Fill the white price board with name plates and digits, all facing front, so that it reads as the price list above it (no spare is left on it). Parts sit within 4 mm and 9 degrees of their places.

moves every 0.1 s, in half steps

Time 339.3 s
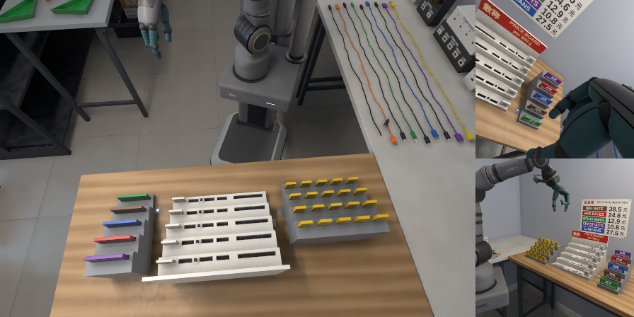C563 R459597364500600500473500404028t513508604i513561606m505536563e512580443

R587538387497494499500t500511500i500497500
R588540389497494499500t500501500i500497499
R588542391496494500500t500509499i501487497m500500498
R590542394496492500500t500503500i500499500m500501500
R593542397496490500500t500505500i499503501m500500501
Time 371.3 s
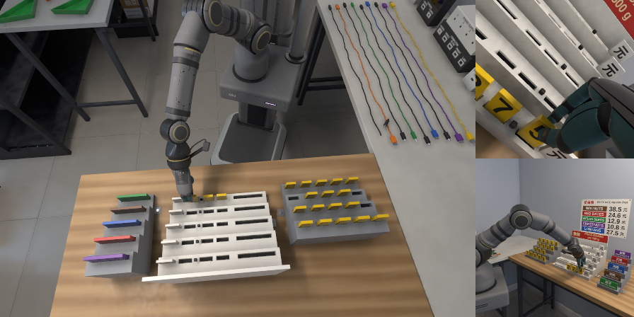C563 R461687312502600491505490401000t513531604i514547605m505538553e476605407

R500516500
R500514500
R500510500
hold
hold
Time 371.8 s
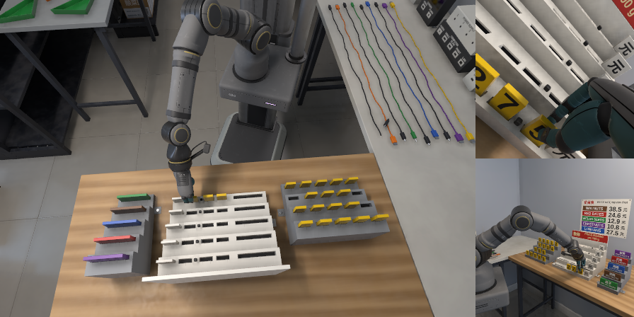C563 R461690312502600490505490401000t513531604i514547605m505538553e475606407

hold
Rt500504499i500496499
Rt500501500i500499500
Rt500499500i500501500
Rt500498500i500501500
Rt500498500i500502500
Rt500497500i499503500
Rt500495500i499506500m500500502
Rt500497500m500499506
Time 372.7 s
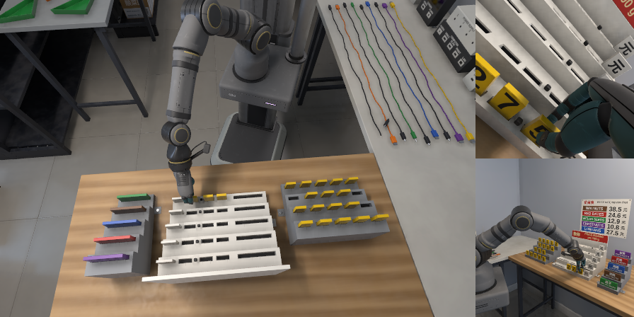C563 R461690312502600491505490401007t513526604i513552606m505538554e475606407

Rt500498500m500499504
Rm500498504
R500494500m500499503
R500482500m500499503
R508466499m500500502
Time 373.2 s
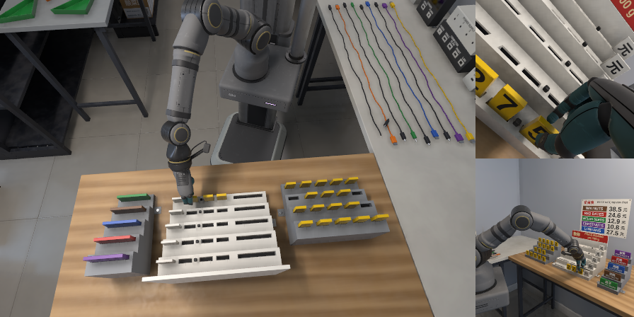C563 R461688312502600490505490401008t513525604i512555606m505535560e475606407

R527450497m500500502
R557444495m500501501
R587444491m500501501
R612450487m500501501
R626458484500498500500
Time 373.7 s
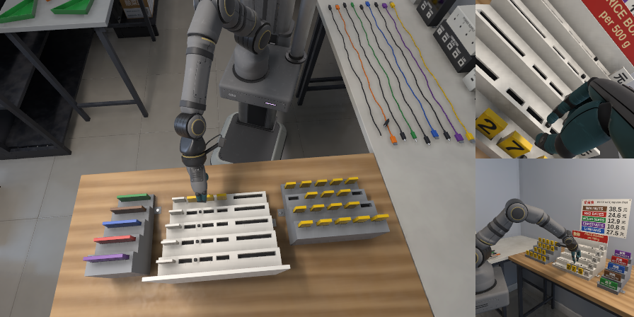C563 R475678310502600490505490401008t513525604i512555606m505536562e484598408

R632464483
R634466482
R632466479
R634468478
R632468474498500501500
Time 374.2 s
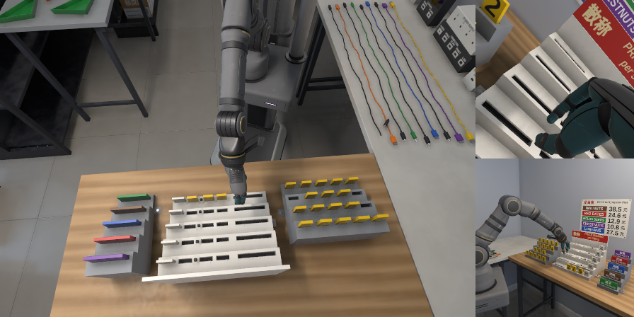C563 R502672306502600491506491401008t513525604i512555606m505537562e500593407

R632468474
R632468472498498501500
R633466470
R632468468
R631468466
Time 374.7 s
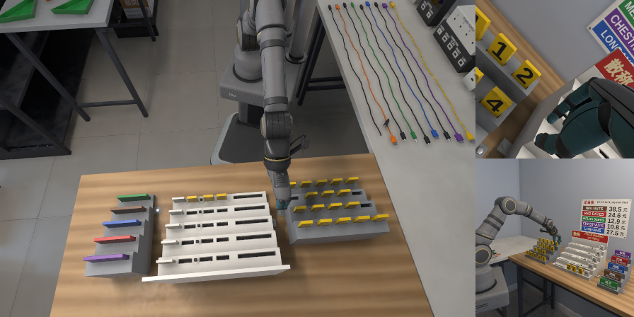C563 R528665300501599490506490401008t513525604i512555606m505537562e516594405

R630470464
R628468463498500501500
R628470463
R627474461498498501500
R619486463
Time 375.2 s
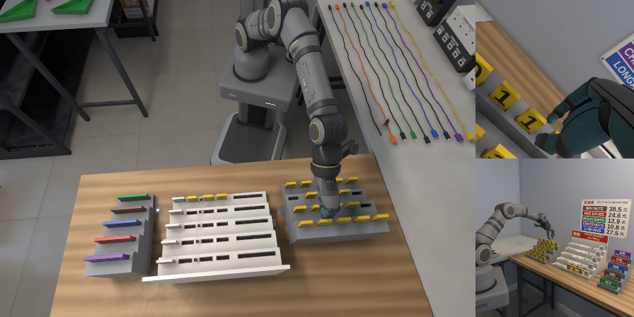C563 R554660293501599490507490401008t513525604i512555606m505537562e529602399

R603502465
R576522474
R544536486
R519540494
R504534498497500499500
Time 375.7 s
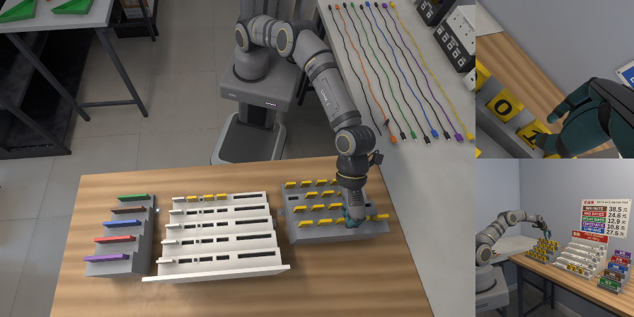C563 R567665289501599489507489401008t513525604i512555606m505537562e536613393

R497522499
hold
hold
R498500501
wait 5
R496498500
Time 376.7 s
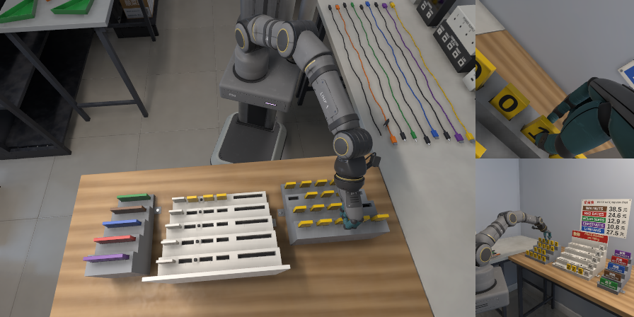C563 R567667288501599489507489401008t513525604i512555606m505537562e536613393

hold
hold
R498498501
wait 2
Rt500505500i501493500
hold
Ri501493500
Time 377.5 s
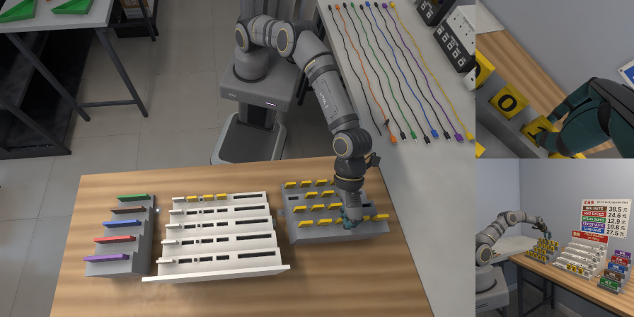C563 R567667288501599489507489401003t513528604i513550606m505537562e536613393

Rt500504500i501493499
Rt500504500i501493499
Rt500502499i500496499
Rt501506497i501493497m500500498
Rt501509497i502492497m500500497
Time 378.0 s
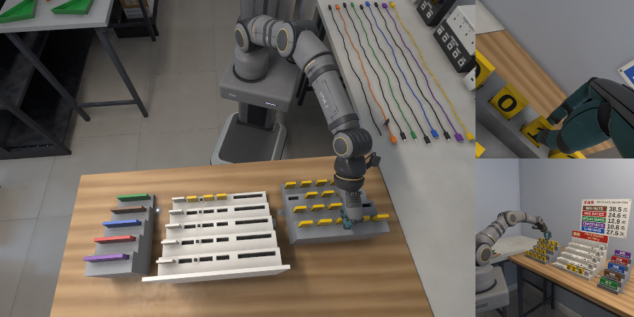C563 R567667288501599489507489401000t513529604i514546606m505537562e536613393

R498492501
R498478501i501492497m500500497
R496456502
R494432501m500500497
R482412503
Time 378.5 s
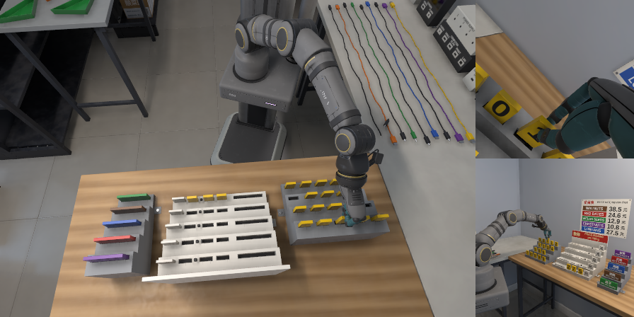C563 R566662288501599488507488401000t513530604i514546605m505537557e536612394

R457398507
R427410512m500500498
R394444517
R374486521
R364518523502502499500m500500498
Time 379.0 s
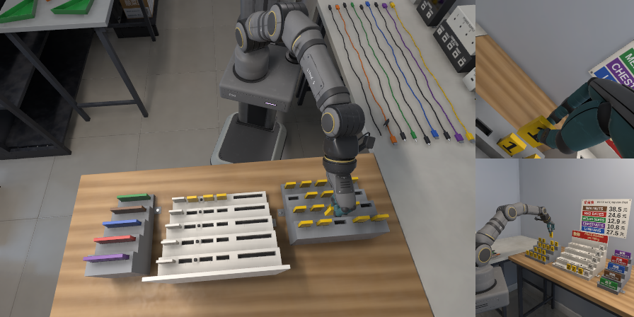C563 R552648290501599488507488401000t513530604i514546605m506537555e528603398

R362536524
R360542523
R360546523
R360546523
R362546522
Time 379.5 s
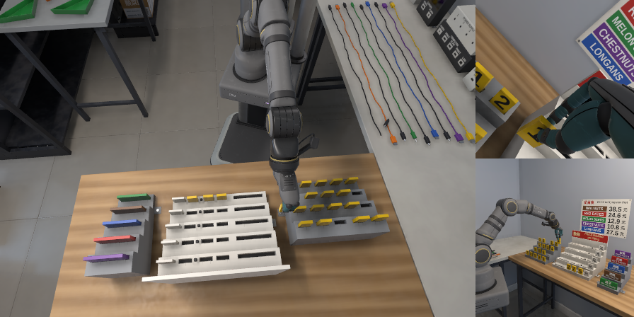C563 R525656295501599489507489401000t513530604i514546605m506537553e516596402

R362546522
R362546524503502501500
R364548523
R372548522
R386548518e444514496
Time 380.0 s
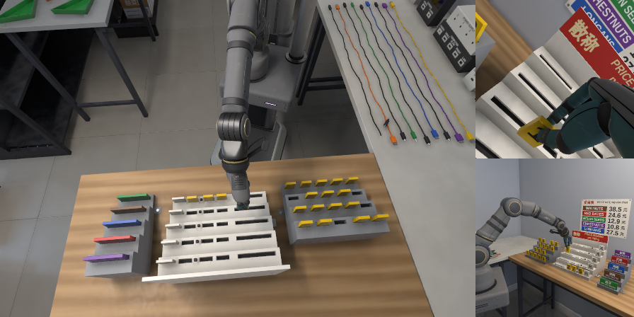C563 R498665299501599490506490401000t513530604i514546605m506537553e502596403

R409548515
R436548512
R459544506
R479534502
R492522501
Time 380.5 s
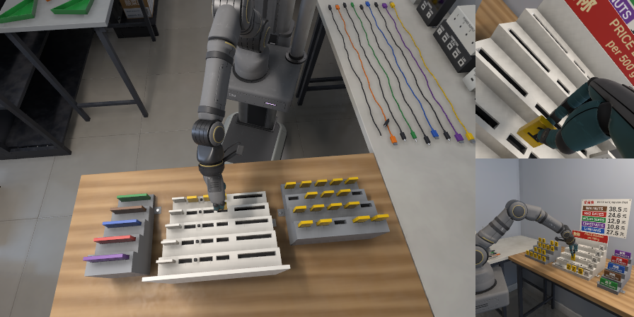C563 R485674301501600490506490401000t513530604i514546605m506537553e495599402

hold
hold
hold
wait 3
R500504500502500499500
R499508498504502498500
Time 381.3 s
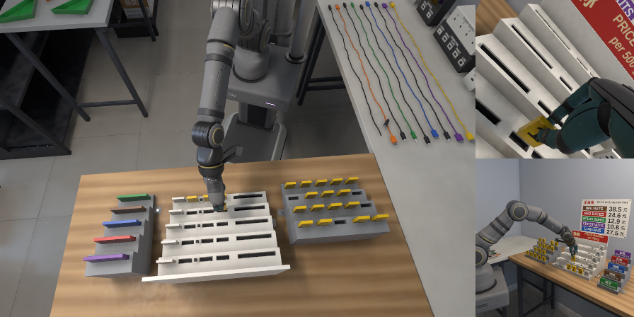C563 R485676301501600490506490401000t513530604i514546605m506537553e494599402

R499514498
R499514498504502498500
R500514500
R500514500
R498514501
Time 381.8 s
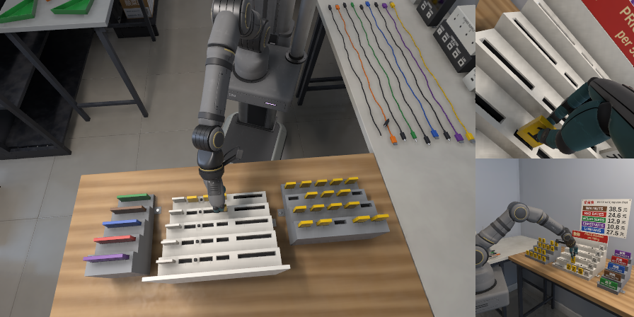C563 R485679301501600493505492400000t513530604i514546605m506537553e494601400

R498516501
R498516501
R500514500
R500510500
hold
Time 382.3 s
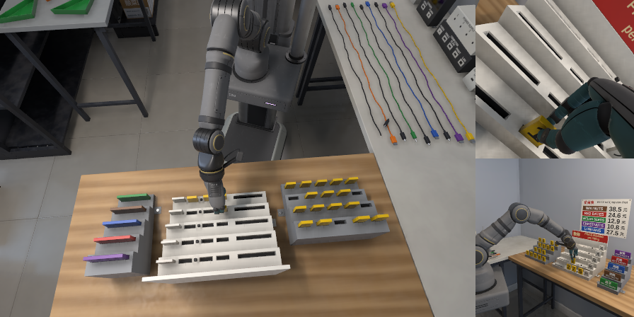C563 R485682301501600493505493400000t513530604i514546605m506537553e494602399

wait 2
Rt501507498i501494498m500501499
Rt500503499i500498499m500501500
Rt500499500i500501500m500499500
Ri500501500m500499500
Rt500498500i500501500
Rt500497500i500502500
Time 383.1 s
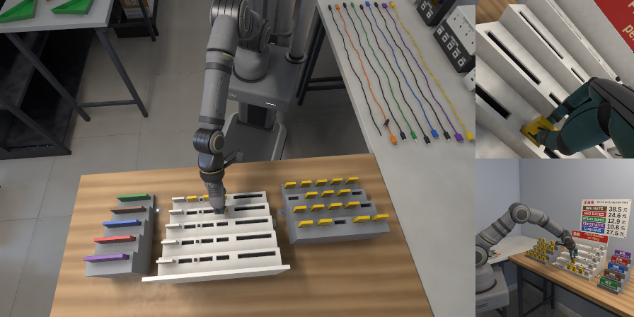C563 R485682301501600493505493400001t513528604i513547606m506537553e493602399

Rt500495500i499506500m500500501
Ri499507500m500498503
Rt500498500m500500506
Rm500500504
R498498501m500500503
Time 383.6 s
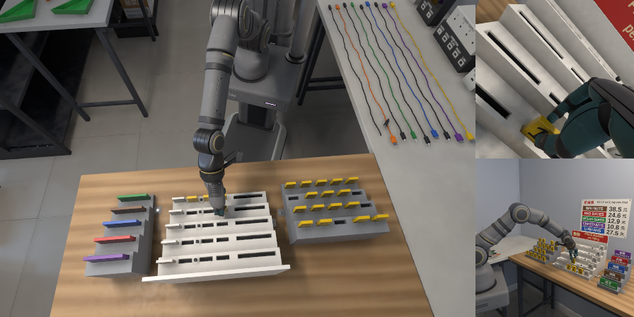C563 R485682301501600493505493400009t512524604i513555606m506536558e493602399

R498486501m500500502
R503472501
R522454500498500501500m500500502
R548444501
R583446502498498501500m500500502
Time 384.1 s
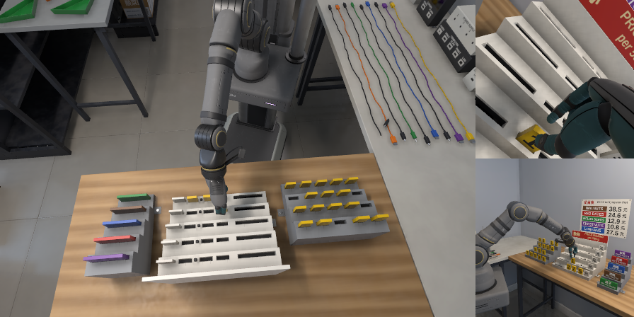C563 R487677301501600492505492400009t512524604i513555606m506536560e496599401

R613452500498498501500
R634462498497498499500
R644466495496500500500m499501501
R646470495496500500500
R647470492496500500500
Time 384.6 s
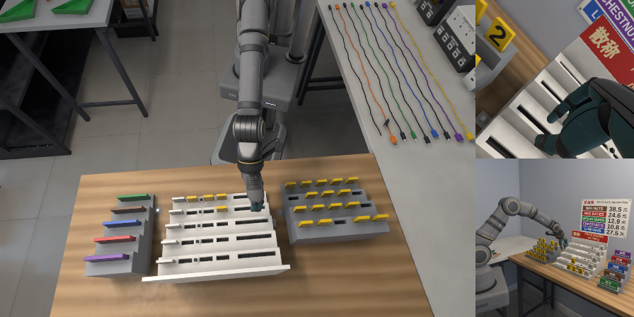C563 R513669301501599490505490401009t512524604i513555606m505536562e510595404

R647472488496498500500
R645472484496498500500
R644474482496498500500
R644472480496500500500
R644472476494500501500
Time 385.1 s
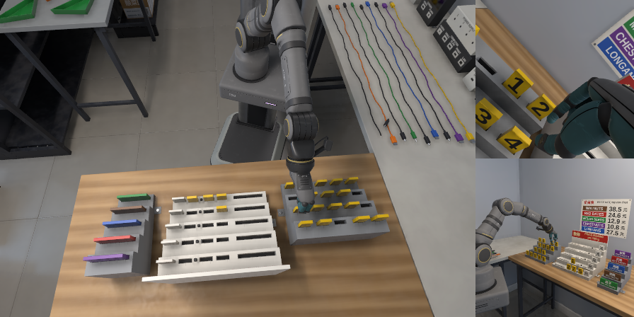C563 R542663297501599487506487401009t512524604i513555606m505536562e526597403

R643472474
R642476472494498501500
R639480469
R625496471495498498500
R605512475
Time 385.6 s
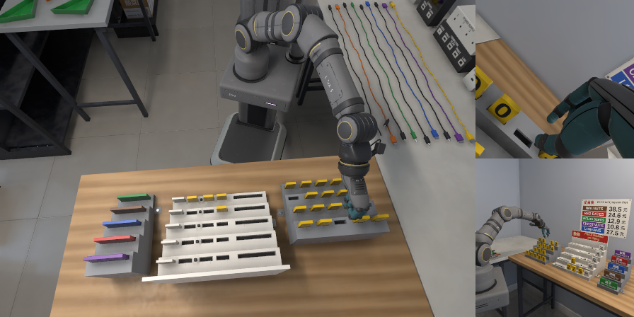C563 R570659292501599484507484401009t512524604i513555606m505536562e540609399

R569532484
R535542491496498500500
R512540497
R500530500
hold
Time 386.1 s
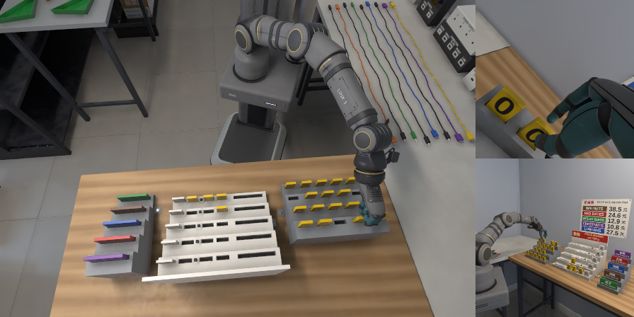C563 R579666289501598482508482402009t512524604i513555606m505536562e544617396

R497508499
hold
hold
hold
R498498501t500502500i500496500
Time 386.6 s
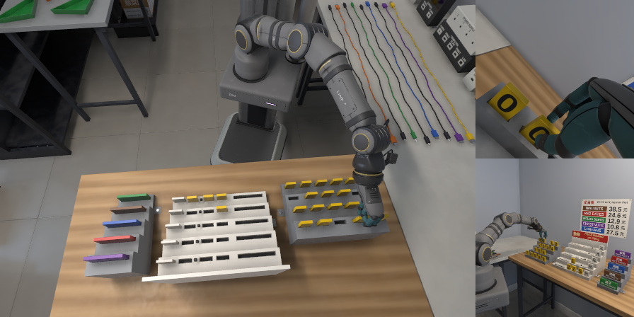C563 R579667289501598482508482402009t512524604i513555606m505536562e544617396

Rt500505500i500494500
Rt500505500i501493500
Rt500505500i501493500
Rt500505500i501493500
Rt500505500i501494499
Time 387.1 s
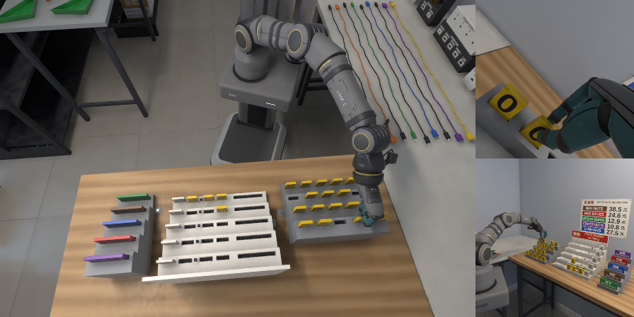C563 R579667289501598482508482402000t513529605i513547607m505536562e544617396

Rt501503499i501495498
Rt501507497i501492497m500500498
Rt501510496i501493497m501500497
R498488501i501495497
R498472501t501510497i501496498m500500497
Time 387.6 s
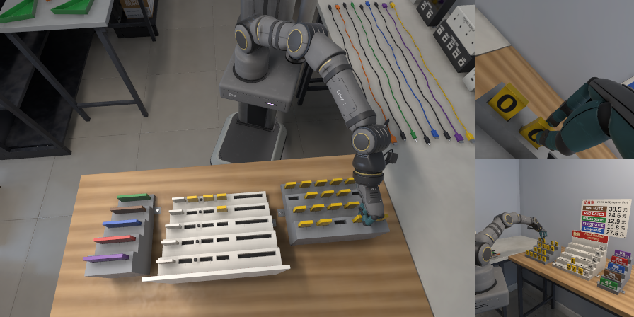C563 R579666289501598482508482402000t513527605i514543605m506537560e544617396

R492448501i501496498
R482428503
R452424510m500500497
R417434520502502499500
R387458526
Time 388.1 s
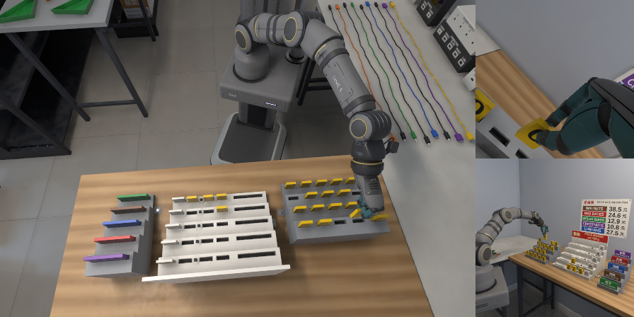C563 R571654291501598482507482402000t513527605i514543605m505537556e540610398

R371482529i500496498m500500498
R364502527
R361512526
R361514526503500501500i501496498m500501498
R360516525
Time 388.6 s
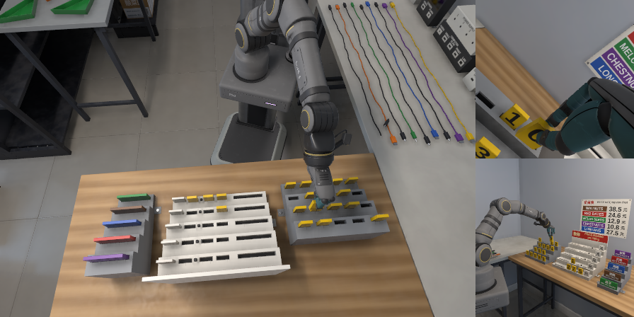C563 R545654296501598483507483402000t513527605i514543605m505537553e528596405

R361516520
R360516518
R359516516502502499500
R360514514e437490505
R359514512503502501500
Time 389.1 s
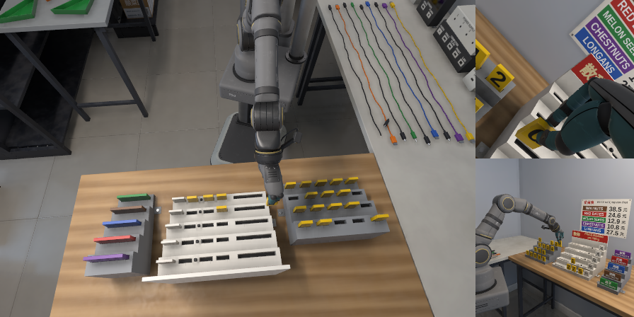C563 R517658300501599484506484402000t513527605i514543605m505538552e514592407

R361516509
R360516507
R359518506502500499500
R362524502
R368534502
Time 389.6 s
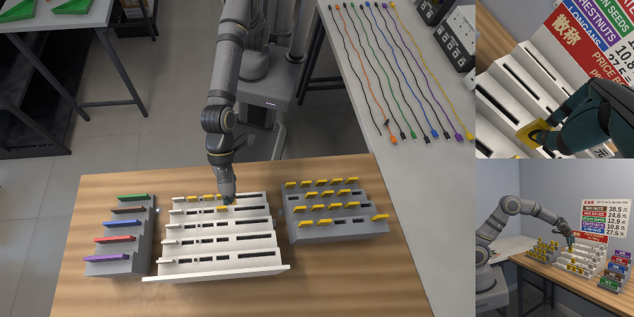C563 R490662301501599485506485401000t513527605i514543605m505538552e501593406

R387546500t502511497i500497498
R411558501
R442560501
R467558499500502500500
R485544500
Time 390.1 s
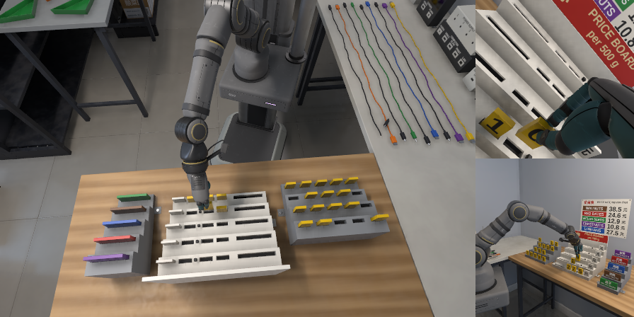C563 R475673301501599485506485401000t513528605i514543605m505538552e490599403

R496530500
R498516501
hold
hold
hold
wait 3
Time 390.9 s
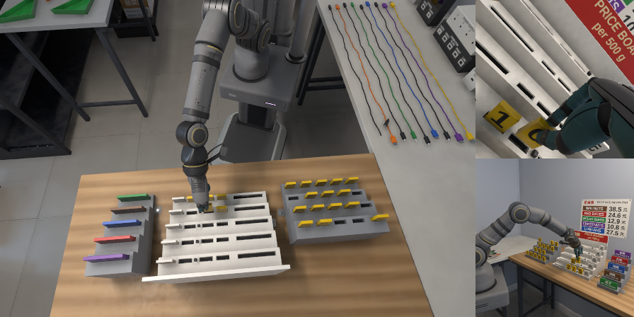C563 R475676301501599485505485401000t513528605i514544605m505538552e489601402

hold
R500500500
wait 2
R500502500503500501500
R500504496509502501500
R499508494513504501500
R499512494513504501500
R498514496
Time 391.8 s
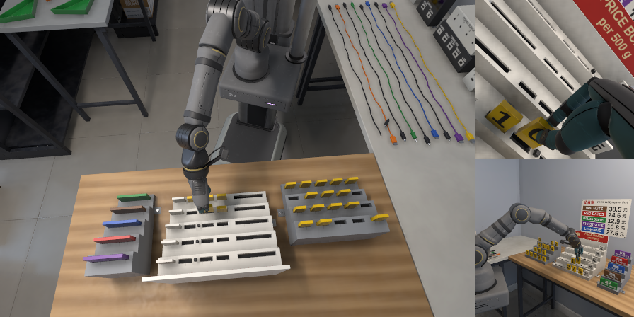C563 R475677300500600491504491401000t513528605i514544606m505538552e491602399

R499514498
R498514501
R498514501
R498516501
R498516501
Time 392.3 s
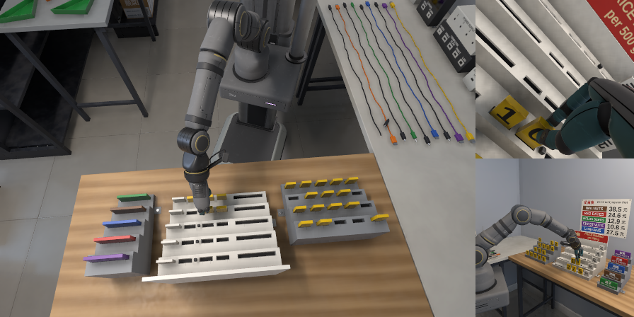C563 R475680300500600492504492400000t513528605i514544606m505538552e491604398

R500514500
hold
R500504500
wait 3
Rt502509497i501496498
Rt501504499i500498500
